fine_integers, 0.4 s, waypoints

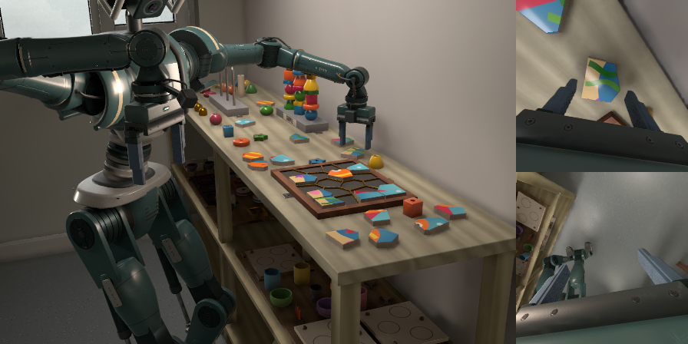R 357 -394 260, 0 0 -100, 0 -100 0, 110. L 423 547 43, 0 0 -100, 98 -18 0, 78. Base. Camera 962 -1209 597, -42 84 -33, 90 44 -3
35719,-39364,26003,-31415,15,5,11000,42343,54712,4303,24157,20063,-95,7790,0,0,0

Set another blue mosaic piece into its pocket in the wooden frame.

35715,-39366,26001,-31414,10,6,11000,42470,54542,2186,24161,20057,-95,7790,-14,12,0
